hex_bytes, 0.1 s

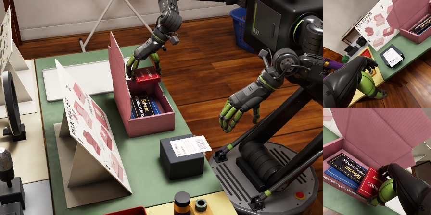R -60 868 1447, 1 100 0, -96 1 -29, 89, tips 16 -3 125, 21 97 126, 4 105 125, -13 98 122, -28 99 105. L 226 785 1038, -1 100 -1, 98 1 22, 80, tips 15 1 124, 21 -94 126, 4 -94 125, -12 -95 122, -28 -95 107. Base. Camera 984, 0 58 82, 100 0 0

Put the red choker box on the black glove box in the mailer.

92185A8168008008003AF8008008008008008008008008008008008008008008008008008008008008002BC800800800800800800800800800800800800800800800800800800
